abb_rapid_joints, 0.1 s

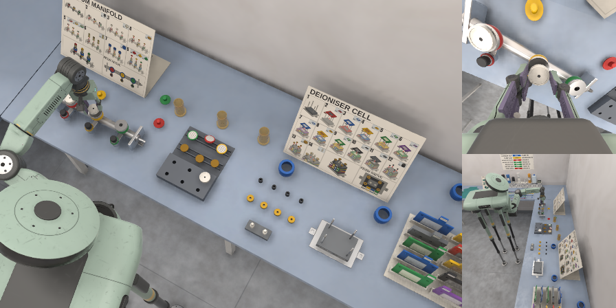R joints -78 104 79 97 75 98 143, 674 234 129, 0 0 -100, 27 -96 1, 38. Torso joints 602. Base. Camera -63 -516 1771, 38 12 -92, 25 -97 -2
MoveAbsJ [-78.1,103.7,79.3,97.3,74.7,98.3,142.8], vmax, fine, tool0;
g_MoveTo 38.3;
Set_torso [601.9];
Set_base [0.0,0.0,0.0];

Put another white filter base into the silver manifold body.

MoveAbsJ [-78.0,103.4,79.8,96.9,75.1,98.3,143.2], vmax, fine, tool0;
g_MoveTo 32.8;
Set_base [-0.2,-0.1,0.0];
